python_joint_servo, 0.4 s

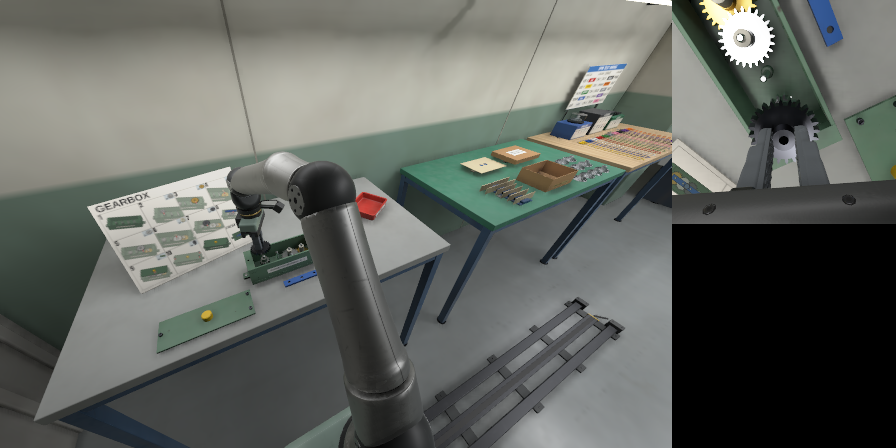R joints 4 35 19 81 -12 66 -51, 621 86 128, 0 0 -100, -92 39 0, 18. Torso joints 487. Base. Camera 10 112 651, 70 -35 -62, -45 -90 0
arm.servo_j([0.070, 0.618, 0.329, 1.412, -0.203, 1.145, -0.888])
arm.gripper.move(0.018)
torso.move(0.487)
base.move(0.000, 0.000, 0.000)

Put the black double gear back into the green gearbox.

arm.servo_j([0.147, 0.614, 0.318, 1.452, -0.201, 1.107, -0.967])
arm.gripper.move(0.000)
